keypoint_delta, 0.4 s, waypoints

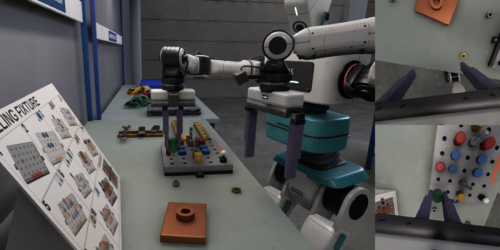R -42 276 858, 0 100 1, 99 0 13, 26. L 190 244 630, 0 100 0, -43 0 90, 128. Base. Camera 372, 0 25 97, 100 -2 0

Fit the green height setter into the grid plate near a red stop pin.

R499517496523500502474501495 L500500500 B500500500
